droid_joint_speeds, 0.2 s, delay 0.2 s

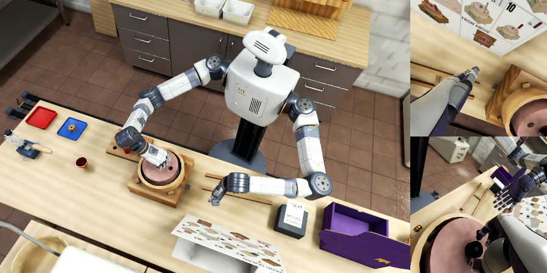R joints 73 33 -48 72 102 -106 -70, 570 -183 1029, 0 0 -100, -37 93 0, 22, tips 16 21 124, 15 72 125, 6 44 74, -10 40 66, -22 39 59. L joints 81 37 -71 95 103 -84 137, 532 34 1039, -16 -89 -42, -8 -42 91, 29, tips 56 -104 74, 27 -144 97, 5 -153 102, -18 -145 97, -39 -123 85. Torso joints 674. Base. Camera 937 243 2134, -46 -26 -85, -55 83 4

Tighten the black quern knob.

[0.01, -0.03, -0.01, -0.06, -0.01, 0.00, -0.03, 0.84, 0.001, 0.044, -0.001, 0.001, -0.020, -0.001, 0.000, 0.000, 0.000, 0.000, 0.000, 0.000, 0.000, 0.000, 0.000, -0.01, -0.02, -0.01, -0.04, 0.00, 0.00, -0.03, 0.70, 0.000, 0.000, 0.000, 0.000, 0.000, 0.000, 0.000, 0.000, 0.000, 0.000, 0.000, 0.000, 0.000, 0.000, 0.000, 0.000, 0.000, 0.000, 0.00]
